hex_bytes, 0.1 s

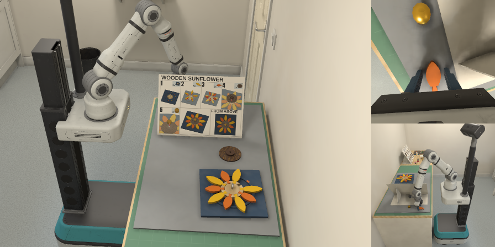R -25 1315 1877, -4 99 -10, -29 -11 -95, 50. Base. Camera 1339, 1 61 79, 100 -1 0

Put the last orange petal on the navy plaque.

800800800800800800C2B800800800
